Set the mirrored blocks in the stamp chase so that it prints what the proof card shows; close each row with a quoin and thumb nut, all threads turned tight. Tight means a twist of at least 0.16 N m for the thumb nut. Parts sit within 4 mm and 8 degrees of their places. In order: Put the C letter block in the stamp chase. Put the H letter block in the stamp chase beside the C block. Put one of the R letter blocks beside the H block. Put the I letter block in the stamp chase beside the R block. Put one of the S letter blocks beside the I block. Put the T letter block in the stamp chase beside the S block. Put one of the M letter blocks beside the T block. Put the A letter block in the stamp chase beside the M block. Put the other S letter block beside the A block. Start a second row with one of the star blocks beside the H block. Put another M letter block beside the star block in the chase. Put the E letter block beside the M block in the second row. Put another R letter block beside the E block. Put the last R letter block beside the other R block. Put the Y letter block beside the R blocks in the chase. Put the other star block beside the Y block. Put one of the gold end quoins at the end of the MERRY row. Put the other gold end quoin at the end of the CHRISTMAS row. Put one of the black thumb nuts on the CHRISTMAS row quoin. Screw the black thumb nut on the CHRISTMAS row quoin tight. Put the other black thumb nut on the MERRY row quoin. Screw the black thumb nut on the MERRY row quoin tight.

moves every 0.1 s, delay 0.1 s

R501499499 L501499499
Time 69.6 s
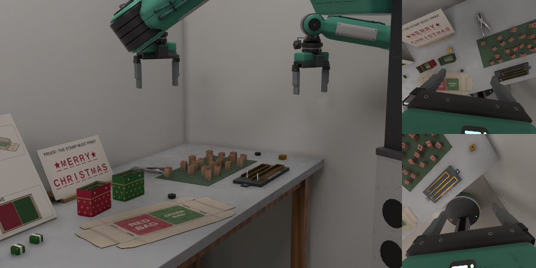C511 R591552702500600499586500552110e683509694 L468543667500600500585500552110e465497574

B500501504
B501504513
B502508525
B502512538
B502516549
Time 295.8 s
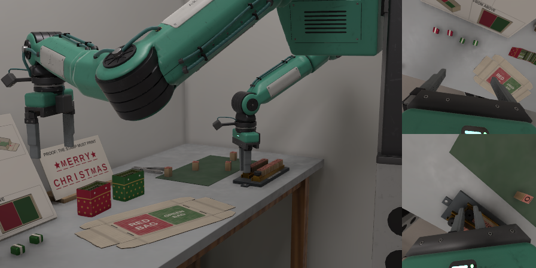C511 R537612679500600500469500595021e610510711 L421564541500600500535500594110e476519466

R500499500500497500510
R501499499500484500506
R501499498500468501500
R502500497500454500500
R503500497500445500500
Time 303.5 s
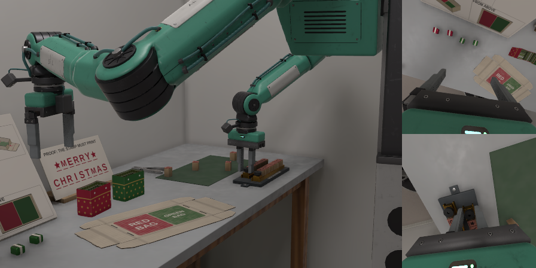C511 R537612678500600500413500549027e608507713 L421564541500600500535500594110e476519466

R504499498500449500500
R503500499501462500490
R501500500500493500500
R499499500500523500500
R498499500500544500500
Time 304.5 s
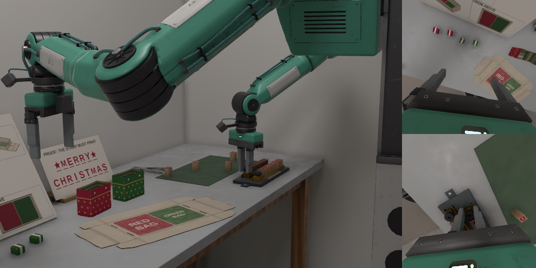C511 R537612678500600500443500582022e609509712 L421564541500600500535500594110e476519466

R500499500500507500505
R502499497500476500500
R503499497500456500500e491492506
R503499497501445500500
R504499498501441500500
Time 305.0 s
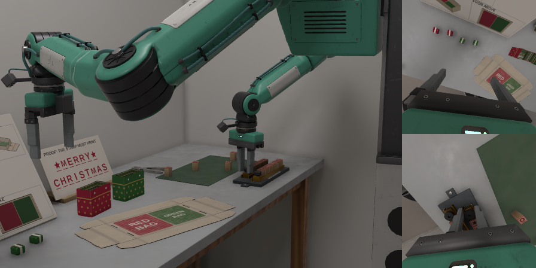C511 R537612678500600500426500567027e609509712 L421564541500600500535500594110e476519466

R505499497500442500500
R504499498500449500500
R503499499500462500490
R501500500500493500500
R499500500500523500500
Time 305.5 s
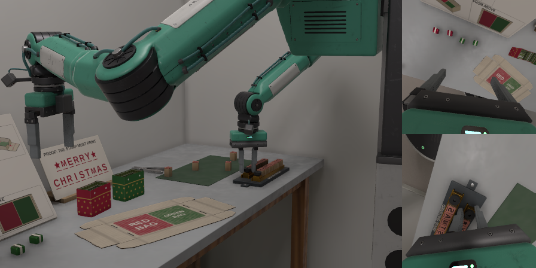C511 R539612677500600500401500487022e606504715 L421564541500600500535500594110e476519466

R498500500500545500500
R497500501500556500500
R497499502500560500494
R497499503500558501500
R498499503500550501500
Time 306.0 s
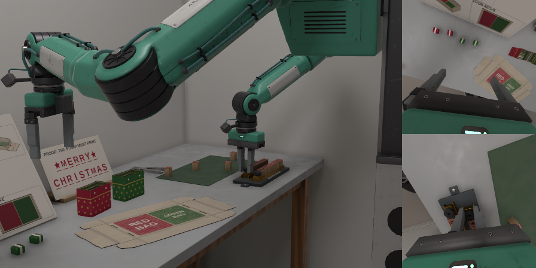C511 R537612678500600500428500569022e608508713 L421564541500600500535500594110e476519466

R499499503500540501500
R500499502500523500500
R500499501500509500500
hold
hold
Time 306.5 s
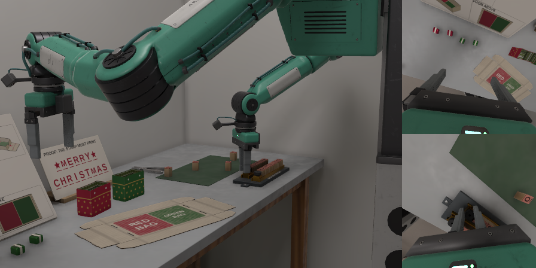C511 R536612679500600500470500595022e611511711 L421564541500600500535500594110e476519466

R501499499500483500510e495496503
R502499498500466500505
R503499497500453500500
R503499496500445500500
R504499497501441500500
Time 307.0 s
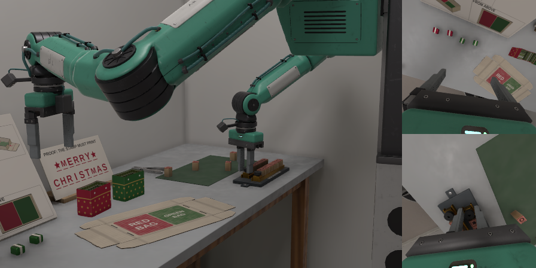C511 R537612678500600500426500567027e609508712 L421564541500600500535500594110e476519466

R505499498501441500500
R504499498500449500500
R503499499500463500490
R501500500500493500500
R499499500500523500500
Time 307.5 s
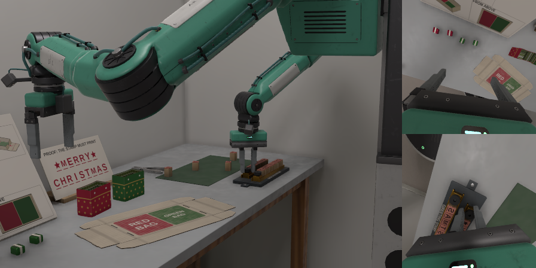C511 R539612677500600500401500488023e606505715 L421564541500600500535500594110e476519466

R498499500500544500500
R497499501500555500493
R497499502500559501504e503507496
R498499503500558501500
R498499503500551501500
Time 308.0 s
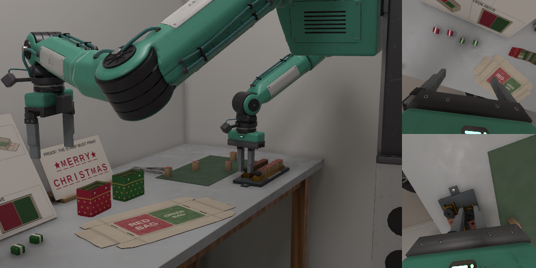C511 R537612678500600500428500569023e608508713 L421564541500600500535500594110e476519466

R499499502500538501510
R501499501500507500504
R502500498500477500500
R502500497500456500500
R502499496500445500500
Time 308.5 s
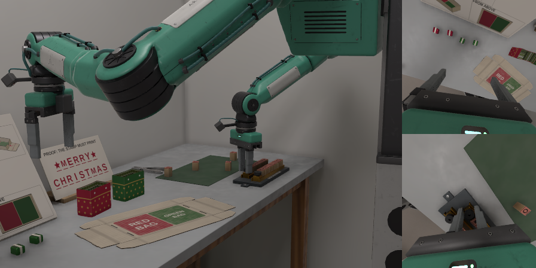C511 R537613678500600500441500581027e609509712 L421564541500600500535500594110e476519466

R504499497500441500500
R505499497500442500500
R505499498500449500500
R503499499501462500490
R501499500500493500500
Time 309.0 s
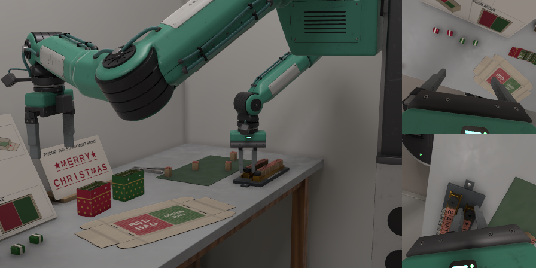C511 R539612677500600500400500494027e606505714 L421564541500600500535500594110e476519466

R499499500500523500500
R498499500500544501500
R497499501500555501500
R497499502500559500494
R497499503500558500500
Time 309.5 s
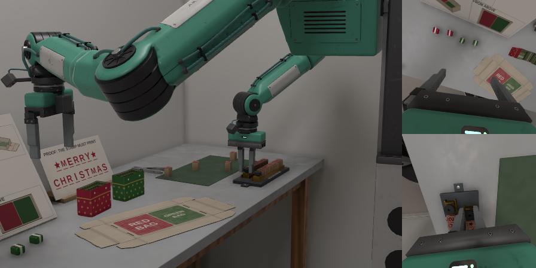C511 R537612677500600500414500552021e608507713 L421564541500600500535500594110e476519466

R498499503500551500500e503506496
R499499502500538500510
R500499501500508500506
R502499498500477500500
R503499496500455500500
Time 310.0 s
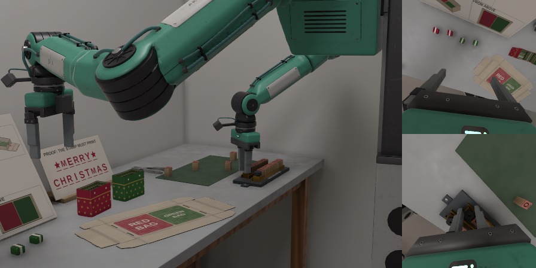C511 R536612679500600500455500589027e610510711 L421564541500600500535500594110e476518466

R503499496500445500500
R504499497500441500500
R505499498500442500500
R504499499500449500500
R503499499500462500489
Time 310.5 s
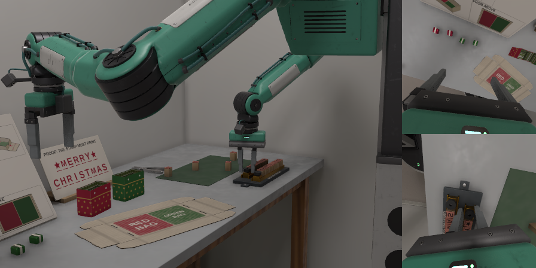C511 R538612677500600500400500509027e607506714 L421564541500600500535500594110e476519466

R501499499500492500500
R499499499500523500500
R498499500500545500500
R497499501500556500493
R497499502500559500504
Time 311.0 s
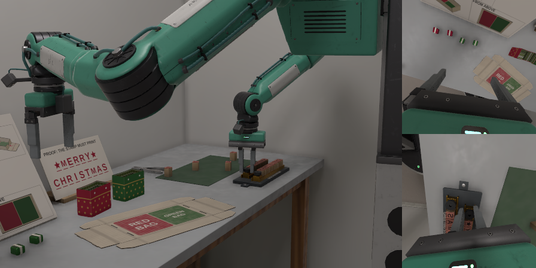C511 R538612677500600500405500532023e607506714 L421564541500600500535500594110e476519466

R497499502500558500500e503507496
R498499502500550500500
R499499502500540501500
R500499501500523501500
R500499500500508500500
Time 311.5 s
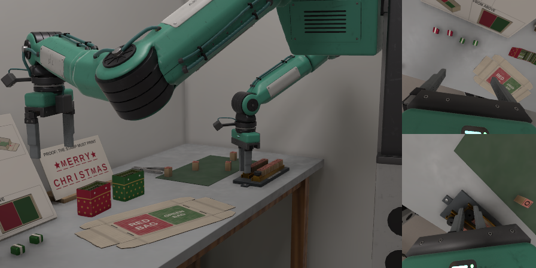C511 R537612679500600500466500594023e610510711 L421564541500600500535500594110e476518466

hold
hold
R501499499500484500510
R502499498500467500504
R503499497500454500500
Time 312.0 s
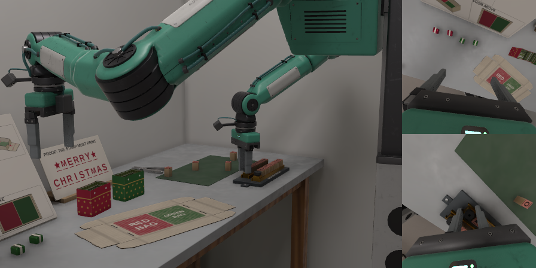C511 R537612679500600500454500589033e610510711 L421564541500600500535500594110e476518466

R503499496500445500500
R504499497501441500500
R505499498501442500500
R505499498500450500500
R503499499500463500490
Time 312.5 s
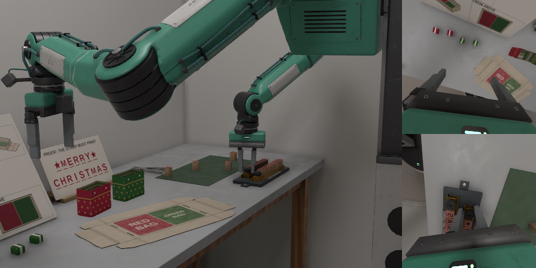C511 R538612677500600500400500509027e607506714 L421564541500600500535500594110e476518466

R501499500500492500500
R499499500500523500500
R498499500500545500500
R497499501500555500494
R497499502500559500500
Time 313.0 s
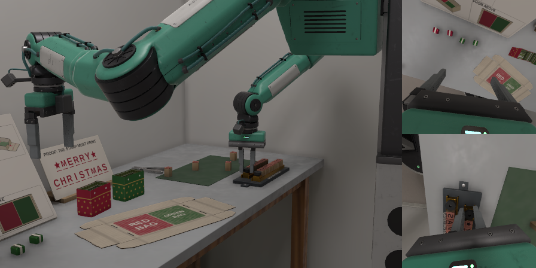C511 R538612677500600500405500532021e607506714 L421564541500600500535500594110e476519466

R498499503500558500500
R499499503500551500500e503506497
R499499502500538500510
R501499500500507500506
R502499498500477500500
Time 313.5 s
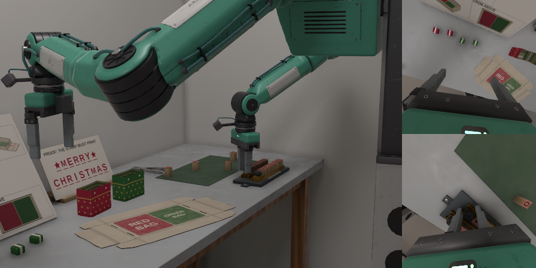C511 R536612679500600500463500593031e609510711 L421564541500600500535500594110e476519466

R503499497500455500500
R503499496500445500500
R504499497500441500500
R504499498500442500500
R504499498500449500500
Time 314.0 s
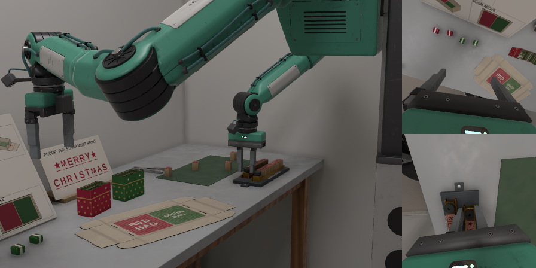C511 R538612677500600500404500529027e607507713 L421564541500600500535500594110e476519466

R503499499500462500489
R501499500500493500500
R500500500500524500500
R498500500500544500500
R497499501500555500500
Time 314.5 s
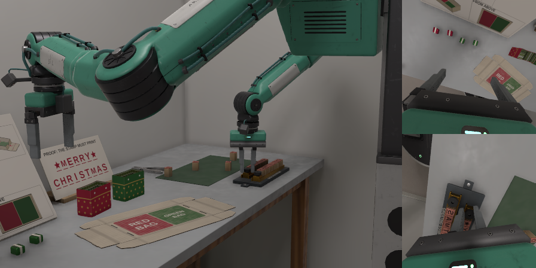C511 R538612677500600500401500512022e606505714 L421564541500600500535500594110e476519466

R497499502500559501493
R497499503500559501504
R498499503500551500500e503506496
R499499502500538500510
R500499500500508500505
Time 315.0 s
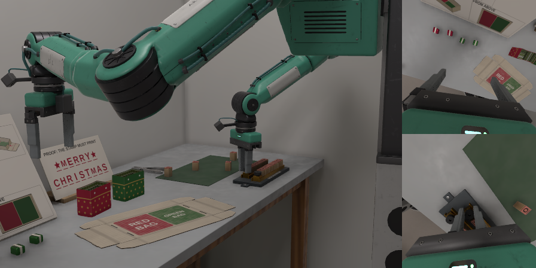C511 R537612678500600500456500590031e609509712 L421564541500600500535500594110e476519466

R502500498500477500500
R503499497500455500500
R503499496501444500500
R504499497501441500500
R505499498500442500500
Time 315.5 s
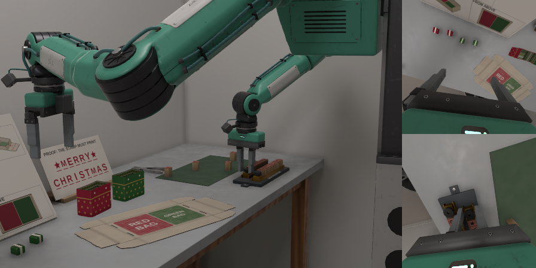C511 R537612677500600500413500549027e608507713 L421564541500600500535500594110e476519466

R504499499500449500500
R503499499500462500489
R501499499500493500500
R499499499500524500500
R498500500500544500500
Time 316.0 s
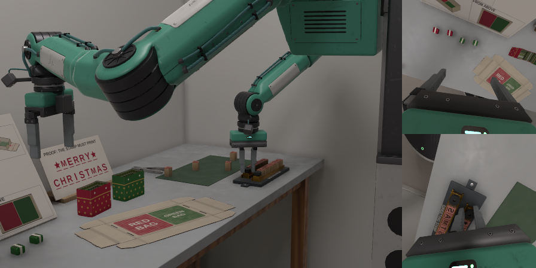C511 R538612677500600500400500496022e606504715 L421564541500600500535500594110e476519466

R497500501500552500500
R501499499500493500494
hold
hold
hold
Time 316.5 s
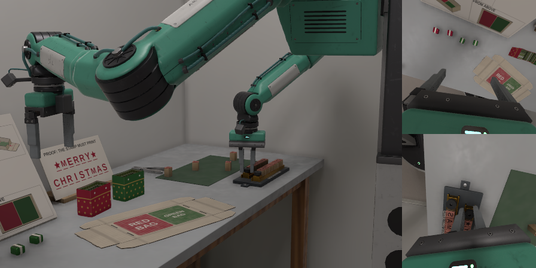C511 R538612677500600500401500516021e607506714 L421564541500600500535500594110e476519466

hold
R501499500500501500510
R501500501500503500506
R501500502500504500500
R501499501500503500481
hold
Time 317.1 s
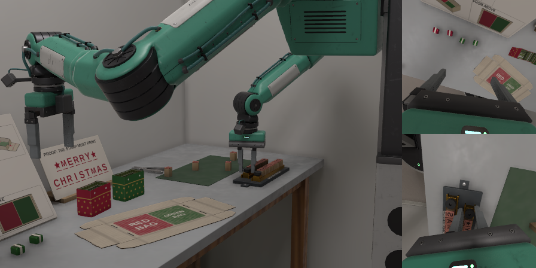C511 R538612678500600500402500520022e607506714 L421564541500600500535500594110e476519466

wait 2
R501499500500502500500
R500499500500506500500
R500499500500510500500
R500499500500513501500
R500499500500514501500
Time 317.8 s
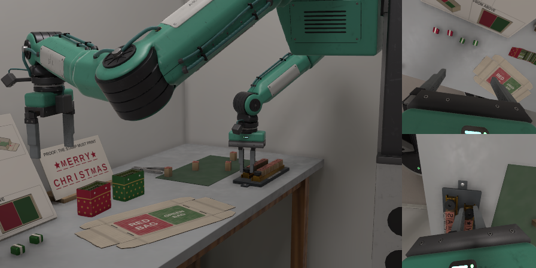C511 R538612678500600500404500527021e607506714 L421564541500600500535500594110e476519466

R500499500500512500500
R500499500500508500500
R501499500501505500500
hold
hold
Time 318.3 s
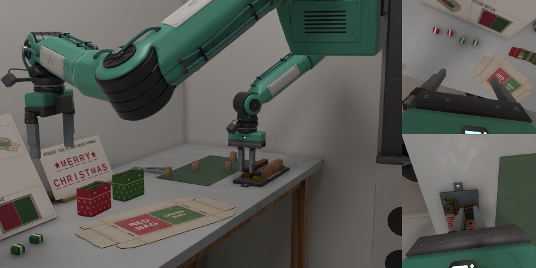C511 R538612678500600500410500543021e608507713 L421564541500600500535500594110e476519466

R501499500500501500510
R501499500500501500508
R500498500
R500492499
R501484500
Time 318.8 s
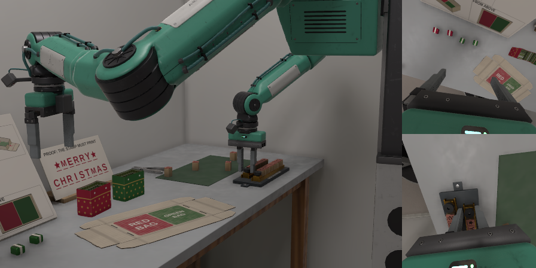C511 R538612678500600500410500544029e608507713 L421564541500600500535500594110e476519466

R507473503
R514464508500501500516
R521457513500503500500
R526454517500504500500
R527456518500504500500
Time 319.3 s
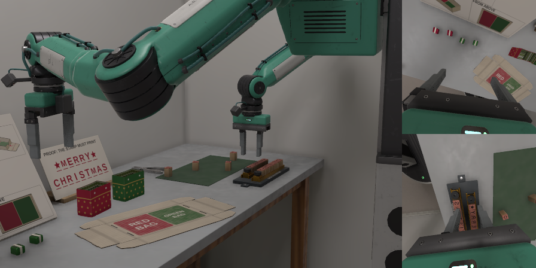C511 R543597682500600500411500546045e614493717 L421564541500600500535500594110e476519466

R525460516500503500500
R517469511
R509480505500501500500
R504490501
hold
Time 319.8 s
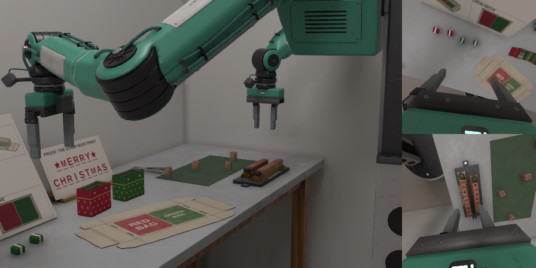C511 R553579689500600500413500550045e623470719 L421564541500600500535500594110e476519466

hold
hold
hold
hold
hold
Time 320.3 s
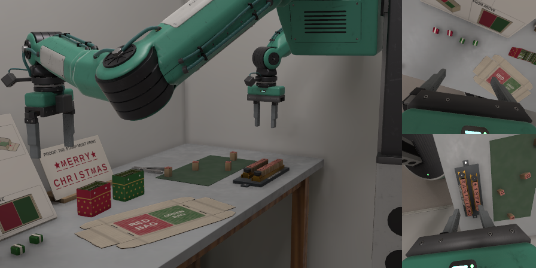C511 R553578689500600500414500550045e624470719 L421564541500600500535500594110e476519466

hold
hold
hold
hold
hold
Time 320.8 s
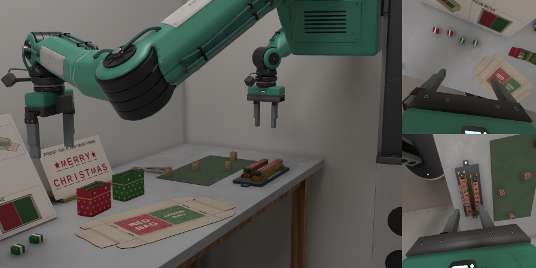C511 R553578689500600500414500550045e624470719 L421564541500600500535500594110e476519466

done
